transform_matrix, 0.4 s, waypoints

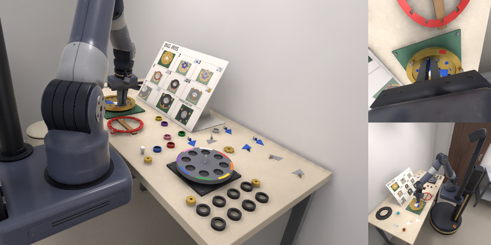R 362 381 40, 0 12 -99, -100 1 0, 8. Base. Camera -108 -571 468, 59 68 -43, 78 -62 9
matrix: -0.009 -1.000 0.002 0.362 -0.992 0.009 0.124 0.381 -0.124 0.000 -0.992 0.040; gripper: 0.008
base: 0.000 0.000 0.000

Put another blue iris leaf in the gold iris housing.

matrix: -0.010 -1.000 -0.005 0.362 -0.992 0.009 0.129 0.381 -0.129 0.006 -0.992 0.040; gripper: 0.023
